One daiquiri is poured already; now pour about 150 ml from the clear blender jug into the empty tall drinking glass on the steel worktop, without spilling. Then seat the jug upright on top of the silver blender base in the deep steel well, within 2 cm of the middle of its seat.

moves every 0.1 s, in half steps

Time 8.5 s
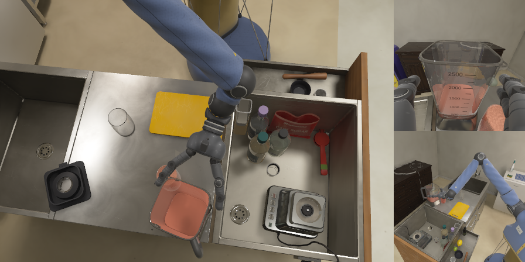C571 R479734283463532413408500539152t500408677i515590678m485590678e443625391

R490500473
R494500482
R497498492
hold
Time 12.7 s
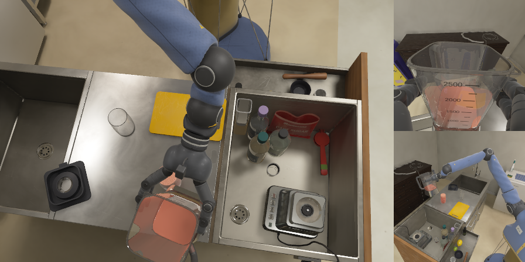C571 R472694265468555423407500538126t500425677i515574678m485572678e427616407

R502398504498500500500
R503408506e507486511
R500428504e505494506
R500454504
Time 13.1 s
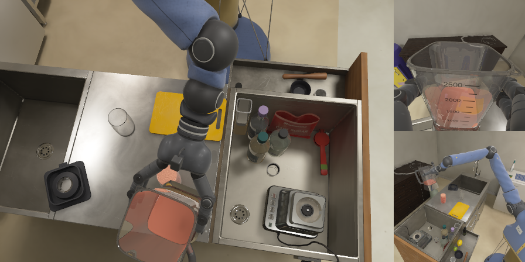C571 R472676265468555423407500538126t500425677i515574678m485572678e428611412

R500474504
hold
hold
hold
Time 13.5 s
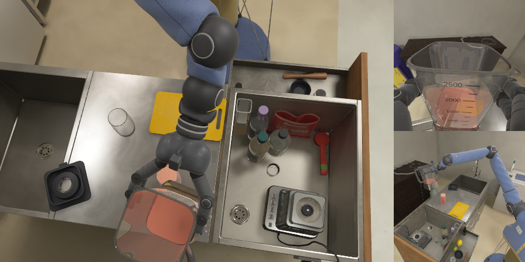C571 R472674265468555423408500538126t500425677i515574678m485572678e429610412

hold
hold
R503490506
hold
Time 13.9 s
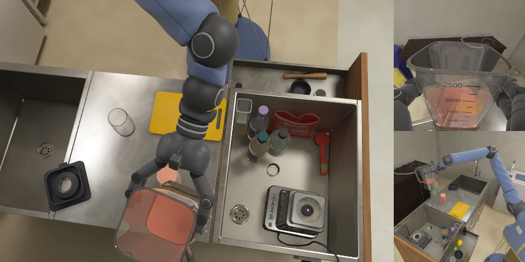C571 R472674265468555423408500538126t500425677i515574678m485572678e429610412

R503490506
hold
hold
R497492514498498500500
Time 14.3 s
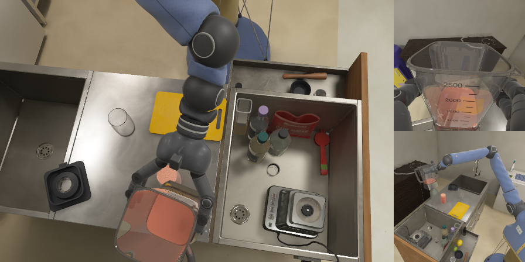C571 R472674265468555423408500538126t500425677i515574678m485572678e429610412

R492494527500496498500
R483496552500492496500
R474498571499488494500
R469500579499486492500
